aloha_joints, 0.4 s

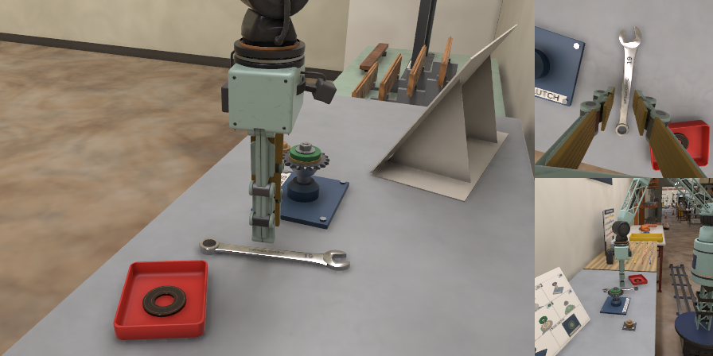R joints -36 51 101 1 28 27, 670 471 65, 0 1 -100, 15 -99 -1, 36. Torso joints 229. Camera 874 -124 457, -29 84 -46, 94 34 2
[-0.632, 0.882, 1.767, 0.013, 0.487, 0.472, 0.20, 0.229]

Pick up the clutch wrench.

[-0.631, 0.899, 1.766, 0.000, 0.478, 0.442, 0.20, 0.229]
